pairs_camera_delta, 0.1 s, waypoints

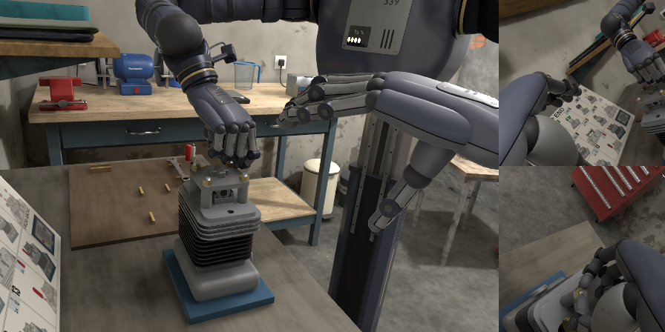R -33 3 620, -7 93 37, 78 28 -55, 1, tips 16 35 106, 19 59 109, 7 43 68, -10 40 60, -21 39 55. L 82 0 344, -57 53 63, 55 81 -18, 96, tips 15 12 123, 21 -106 124, 4 -107 125, -13 -107 121, -28 -103 103. Base. Camera 1286, 7 -93 -36

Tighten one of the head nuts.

R: position x=-5 y=+1 z=+0 rotation rx=-1.2 ry=+15.3 rz=+6.4 grip=-1 thumb thumb_x=+3 thumb_y=+15 thumb_z=-9 index index_x=+3 index_y=-17 index_z=-10 middle middle_x=+0 middle_y=+0 middle_z=-4 ring ring_x=+0 ring_y=+1 ring_z=-3 little little_x=+0 little_y=+1 little_z=-3 | L: position x=-1 y=+0 z=+0 rotation rx=+0.0 ry=+0.0 rz=-0.3 thumb thumb_x=+0 thumb_y=-1 thumb_z=+1 index index_x=+0 index_y=+0 index_z=+0 middle middle_x=+0 middle_y=+1 middle_z=+0 little little_x=+0 little_y=-2 little_z=+0
